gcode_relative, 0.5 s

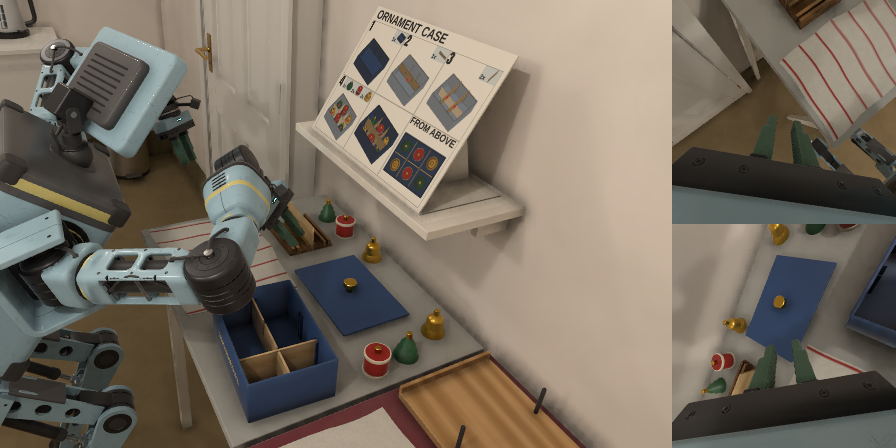R 571 -241 926, 55 -24 -80, -73 -60 -32, 22. L 450 224 931, 26 -33 -91, -75 -66 3, 22. Base. Camera 146 -1172 1587, 42 74 -52, 89 -46 7

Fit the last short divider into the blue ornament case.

T1 G91 G1 X51.5 Y103.3 Z-11.9 A10.0 B-9.8 C-19.2 S22.3
